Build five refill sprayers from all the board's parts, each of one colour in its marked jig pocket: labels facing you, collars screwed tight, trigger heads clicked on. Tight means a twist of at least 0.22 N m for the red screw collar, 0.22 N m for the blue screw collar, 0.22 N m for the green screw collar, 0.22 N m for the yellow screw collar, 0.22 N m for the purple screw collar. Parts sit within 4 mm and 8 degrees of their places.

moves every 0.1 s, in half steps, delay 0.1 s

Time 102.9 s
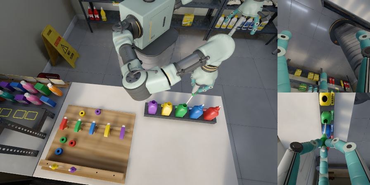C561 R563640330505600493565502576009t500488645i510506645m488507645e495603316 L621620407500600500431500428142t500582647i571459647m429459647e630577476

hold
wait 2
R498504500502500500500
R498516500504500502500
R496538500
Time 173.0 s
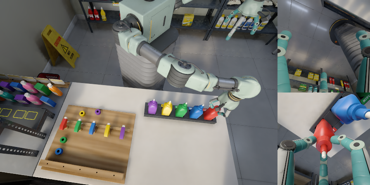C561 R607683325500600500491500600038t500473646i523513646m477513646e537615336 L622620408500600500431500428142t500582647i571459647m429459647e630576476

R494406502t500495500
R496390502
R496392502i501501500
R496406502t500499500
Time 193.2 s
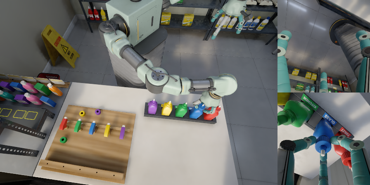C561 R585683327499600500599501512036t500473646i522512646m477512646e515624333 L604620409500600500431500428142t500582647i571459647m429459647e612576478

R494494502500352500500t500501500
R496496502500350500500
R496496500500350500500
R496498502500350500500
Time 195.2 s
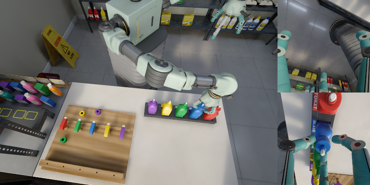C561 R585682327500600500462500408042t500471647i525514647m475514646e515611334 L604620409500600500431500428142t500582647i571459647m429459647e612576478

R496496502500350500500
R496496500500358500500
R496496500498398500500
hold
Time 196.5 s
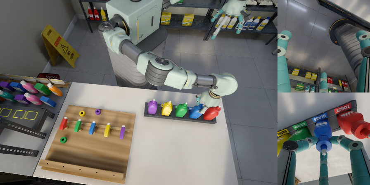C561 R585681327500600499554499416033t500476647i522512647m479513646e515609335 L604620409500600500431500428142t500582647i571459647m429459647e612576478

R496502502500510500500t500513494i483490492m515491493
R496502502500528500500t500521490i475486485m523486486
R496502500500560500500t500522489i474486484m524486485
R496502500500590500500t500516493i481489490m517490491
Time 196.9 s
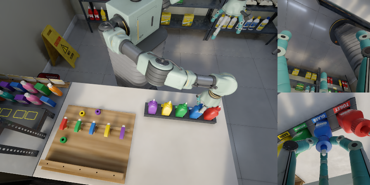C561 R585682327500600499545499411029t500478646i520511646m481511646e515610335 L604620409500600500431500428142t500582647i571459647m429459647e612576478

R496500500500608498500t500515494
R496500500500616498500t500517493i479488489m519489490
R496502500500618498500t500519491i477487486m521487487
R496502500500618500500t500521489i475485484m524486485
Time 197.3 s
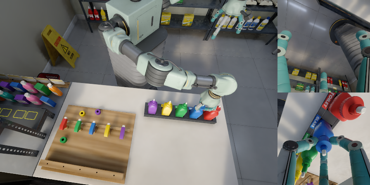C561 R585682327500600500488500401029t500477646i520511646m481511646e515610334 L604620410500600500431500428142t500582647i571459647m429459647e612576478

R496500500500618500500
R496500500500618500500t500521490m523486486
R496500500500618500500
R496502500500618498500
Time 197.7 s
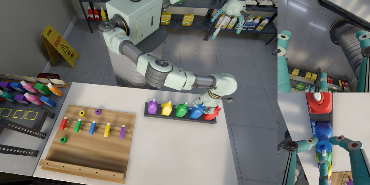C561 R585682327500600500429500429029t500478646i519511646m481511645e515611334 L604620409500600500431500428142t500582647i571459647m429459647e612576478

R496502500500618498500
R496500500500618498500
R496500500500618500500
R496500500500618500500
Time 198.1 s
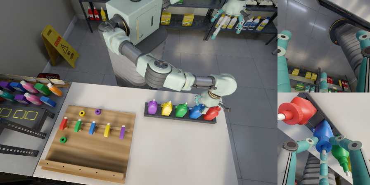C561 R585682327501600500401501488029t500478646i519511646m481511645e514612334 L604620410500600500431500428142t500582647i571459647m429459647e612576478

R498502500500618500500
R496502502500618500500
R496500500500618500500
R496500500500618500500
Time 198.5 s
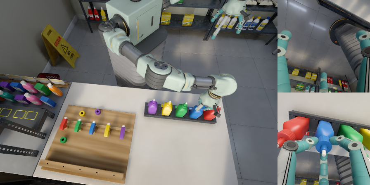C561 R585682327500600500414500551029t500478646i519511646m481511645e515613334 L604620409500600500431500428142t500582647i571459647m429459647e612576478

R496500500500618500500
R496502500498618500500
R496502500498618500500
R496500500498618498500
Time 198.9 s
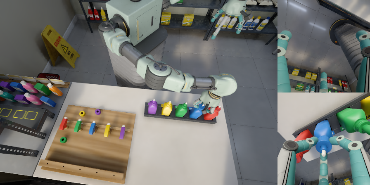C561 R585682327500600500464500593029t500478646i519511646m481511645e514615333 L604620409500600500431500428142t500582647i571459647m429459647e612576478

R496500500500618498500
R498502500500618498500
R498502500500618500500
R496502500500618500500
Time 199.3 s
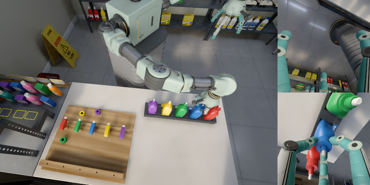C561 R585683327500600500529500596029t500478646i519511646m481511645e514616333 L604620409500600500431500428142t500582647i571459647m429459647e612576478

R496502502500618500500
R496502500500618500500
R496502500500618500500
R496502500500618500500
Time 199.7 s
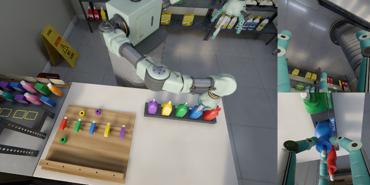C561 R585683327500600500586500551029t500478646i519511646m481511645e514618333 L604620410500600500431500428142t500582647i571459647m429459647e612576478

R496502500500618498500
R496502500500612498500
R496502500500582500500
hold
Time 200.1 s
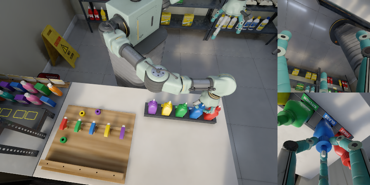C561 R585683327501600500600499497029t500478646i519511646m481511645e514620333 L604620409500600500431500428142t500582647i571459647m429459647e612576478

hold
hold
hold
hold
R496498500500500500500
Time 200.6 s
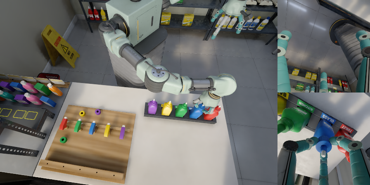C561 R585683327500600500599500484029t500478646i519511646m481511645e514620333 L604620409500600500431500428142t500582647i571459647m429459647e612576478

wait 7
R496500500500498500500t500515494i482489491m517490491
R496500500498494500500t500504498i495497498m505497498
R496502500498482500500t500499500i501500500m499500500
R498502500498466500500t500498500i502501500m498501500
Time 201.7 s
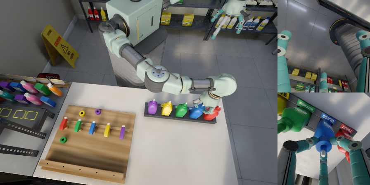C561 R585683327500600500599500485030t500477646i520511646m480511646e514620333 L604620409500600500431500428142t500582647i571459647m429459647e612576478

R498500500500430500500t500497500i503501500m498502500
R498498500500394500500t500497500m498502500
R496496502500366500500i502501500
R496496502500356500500
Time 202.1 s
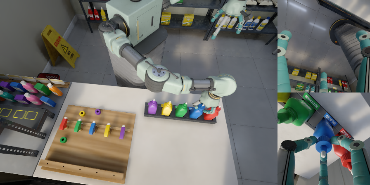C561 R585683327500600499599500517036t500474646i522513646m478513646e514619333 L604620409500600500431500428142t500582647i571459647m429459647e612576478

R496496502500354500500
R496496502500352500500
R496496502500352500500t500499500
R496496502500352500500i501500500m499501500
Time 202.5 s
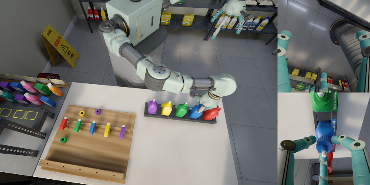C561 R585683327500600499556500583038t500473646i524514646m477513646e514617333 L604620409500600500431500428142t500582647i571459647m429459647e612576478

R496496502500352502500
R498496502500352500500
R496496502500352500500i501501500
R496496502500352500500m499500501
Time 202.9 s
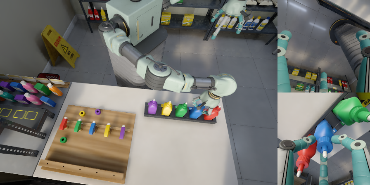C561 R585683327500600500476500597040t500472646i524514646m476514646e514614333 L604620409500600500431500428142t500582647i571459647m429459647e612576478

R496496502500352500500
R496496502500352500500t500499500
R496496500500352500500
R496496500498352500500
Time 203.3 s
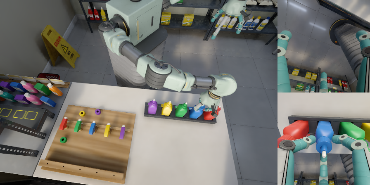C561 R585683327500600500412500548042t500472646i525515646m475514647e515613334 L604620409500600500431500428142t500582647i571459647m429459647e612576478

R496496500498352500500
R496496502500352500500
R496498502500352500500
R496496502500352500500
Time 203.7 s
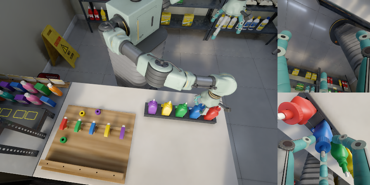C561 R585682327500600499409500457042t500471646i525515646m475514647e515611334 L604620409500600500431500428142t500582647i571459647m429459647e612576478

R496496500500352500500
R496496500500352500500
R498496502500352500500
R496498502500352500500
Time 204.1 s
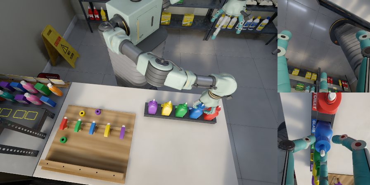C561 R585682327500600500461500408042t500471646i525515646m475514647e515610334 L604620409500600500431500428142t500582647i571459647m429459647e612576478

R496496502500352502500
R496496502500360502500
R496496502500398500500
hold
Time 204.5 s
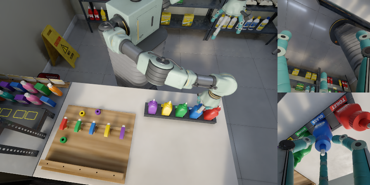C561 R585682327500600500541500409042t500471646i525515646m475514647e515609335 L604620409500600500431500428142t500582647i571459647m429459647e612576478

R496498500
hold
hold
R496498502
